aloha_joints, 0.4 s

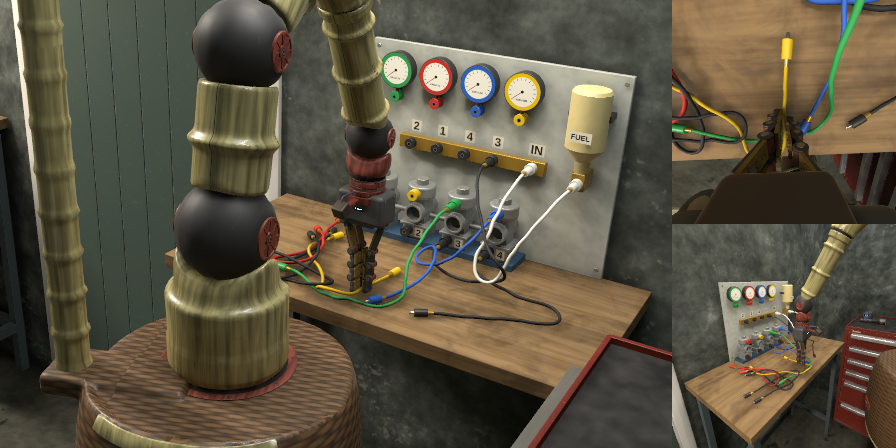R joints 14 11 37 104 0 29 9, 487 -115 29, -1 0 -100, -38 -92 0, 4. Torso joints 241. Base. Camera -915 -298 746, 91 15 -39, 18 -98 3
[0.247, 0.187, 0.642, 1.815, -0.006, 0.499, 0.150, 0.03, 0.241, 0.000, 0.000, 0.000]

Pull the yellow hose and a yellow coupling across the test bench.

[0.247, 0.186, 0.642, 1.815, -0.007, 0.500, 0.146, 0.17, 0.241, 0.000, 0.000, 0.000]
